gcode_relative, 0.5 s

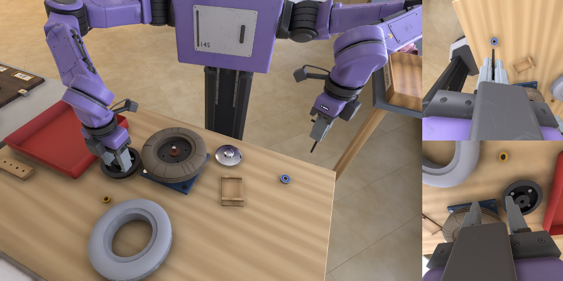R 575 -191 137, 0 0 -100, -20 -98 0, 46. L 441 300 227, 0 0 -100, 82 -57 0, 8. Base. Camera 898 123 637, -67 -13 -73, -22 98 2

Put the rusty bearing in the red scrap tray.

T1 G91 G1 X-86.4 Y81.1 Z-10.4
T2 G91 G1 X0.0 Y0.0 Z0.0 A0.0 B0.0 C0.0 S0.0
